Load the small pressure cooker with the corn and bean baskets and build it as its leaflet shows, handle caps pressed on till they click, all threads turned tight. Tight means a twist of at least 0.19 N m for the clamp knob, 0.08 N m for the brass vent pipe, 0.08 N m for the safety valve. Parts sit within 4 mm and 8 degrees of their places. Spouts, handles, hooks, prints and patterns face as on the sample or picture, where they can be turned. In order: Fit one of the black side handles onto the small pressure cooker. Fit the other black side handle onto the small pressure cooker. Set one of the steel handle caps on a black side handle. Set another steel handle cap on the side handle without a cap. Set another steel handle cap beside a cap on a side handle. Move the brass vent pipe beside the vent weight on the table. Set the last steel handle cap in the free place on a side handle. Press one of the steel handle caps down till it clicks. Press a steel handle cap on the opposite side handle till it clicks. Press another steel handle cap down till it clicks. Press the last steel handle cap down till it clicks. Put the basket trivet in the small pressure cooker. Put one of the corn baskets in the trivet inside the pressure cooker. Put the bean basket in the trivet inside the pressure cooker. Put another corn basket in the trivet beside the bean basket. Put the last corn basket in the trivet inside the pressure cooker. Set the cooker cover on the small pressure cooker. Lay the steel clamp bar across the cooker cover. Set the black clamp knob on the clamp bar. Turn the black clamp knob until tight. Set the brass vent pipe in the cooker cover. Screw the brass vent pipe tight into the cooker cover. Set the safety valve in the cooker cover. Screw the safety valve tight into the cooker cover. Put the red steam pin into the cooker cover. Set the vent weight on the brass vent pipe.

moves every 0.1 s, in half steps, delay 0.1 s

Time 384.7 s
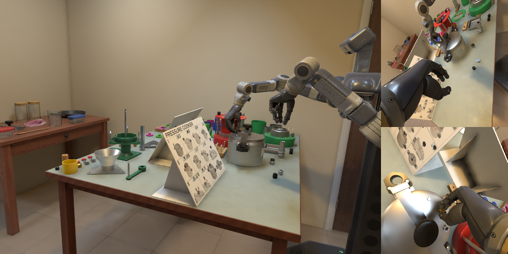C512 R567578609534594500406534498006t515535623i523553625m506560627r490540560l479541554e642512650 L595544509500600500532500405021t515471624i524435625m506435626r490460566l478461560e651537448

R510502510500606497500m499487494r500501498l500500498e494478470
R513502507500606497500e491482464
R515502507500604497500e487492463
R517502506500604497500r499501499l500501499e485500461
R517502503500606497500
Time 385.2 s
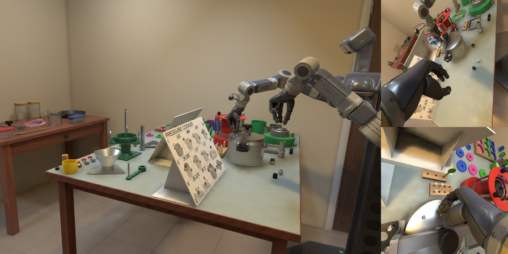C512 R567578610518594471448534578006t516535624i523553625m506559627r491541558l479541552e641506644 L594545509500600500532500405021t515471624i524435625m506435626r490460566l478461560e651537448

R518502499500602497500
R517502498500584497500t500516494i498491496r500501499
R516502496500562497500e488512470
R513502496500534497500
hold
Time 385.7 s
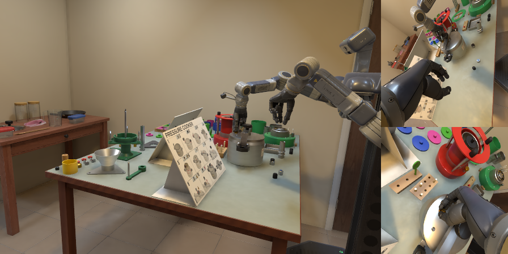C512 R568578611492594468519533592006t516535624i524552625m506559626r490542556l478542551e637508635 L595545510500600500531500405021t515471624i524435625m506435626r490460566l478461560e651537448

R510502496497502497500
hold
R504498502500500500500
hold
hold
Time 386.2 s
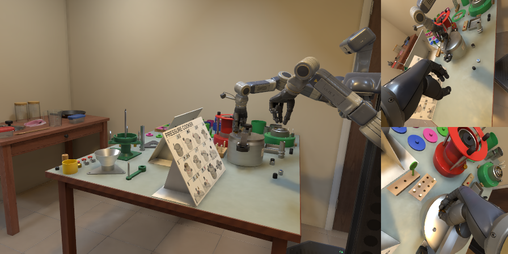C512 R568578611491594468521533592006t516535624i524552624m506559626r490542556l478542551e637508635 L595545509500600500532500405021t515471624i524435625m506435626r490460566l478461560e651537448

hold
R503498503500500500500
Rt499516495i498493498m500488495r500501499
hold
hold
R503500500m499489495
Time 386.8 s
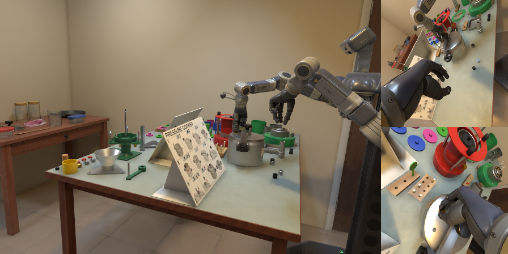C512 R568578611492594468521533592006t515534624i523552625m507558627r490543556l478542551e637509635 L595544509500600500532500405021t515471624i524435625m506435626r490460566l478461560e651537448

R506500497499498499500t500508498i499497499m500495498
R509502495497492497500t501500500i500501500m500501500
R509502495499474499500t500498500i500502500m500502500
R506502494499450499500t500497500i500503500m500503500
R502502496499424499500t499496500i500503500m500504500e511492523
